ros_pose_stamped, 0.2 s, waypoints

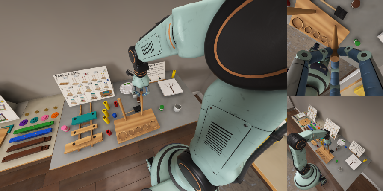R 399 91 1102, -1 -1 -100, 15 -99 0, 13, tips 0 -15 145, 12 7 144, -13 7 145. Base. Head -17 53. Camera 40 188 1562, 58 -18 -79, -30 -96 0
pose: {position: {x: 0.3988, y: 0.0915, z: 1.1019}, orientation: {x: 0.997, y: 0.073, z: -0.006, w: 0.002}}
gripper: {position: 0.0132}
thumb: {thumb_x: 0.0000, thumb_y: -0.0145, thumb_z: 0.1448}
index: {index_x: 0.0124, index_y: 0.0065, index_z: 0.1444}
middle: {middle_x: -0.0134, middle_y: 0.0075, middle_z: 0.1453}
base: {forward: 0.0000, left: 0.0000, turn_left: 0.000}
head: {pan: -0.300, tilt: 0.918}

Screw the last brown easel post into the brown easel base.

pose: {position: {x: 0.3984, y: 0.0899, z: 1.1030}, orientation: {x: 0.985, y: -0.172, z: -0.004, w: 0.002}}
gripper: {position: 0.0002}
thumb: {thumb_x: 0.0000, thumb_y: -0.0103, thumb_z: 0.1428}
index: {index_x: 0.0043, index_y: 0.0046, index_z: 0.1407}
middle: {middle_x: -0.0070, middle_y: 0.0022, middle_z: 0.1414}
head: {pan: -0.299, tilt: 0.918}
